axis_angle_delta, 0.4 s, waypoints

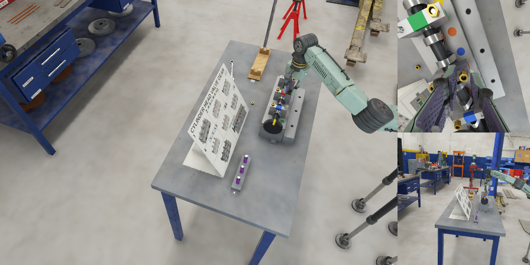R 742 133 182, 0 0 -100, -99 15 0, 21. Base. Camera 499 1117 1107, 38 -47 -80, -80 -60 -3

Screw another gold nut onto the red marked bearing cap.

position: -0.2 -0.1 0.0; rotation: 0.00 -0.01 1.00 53.6
base: 0.0 0.0 0.0
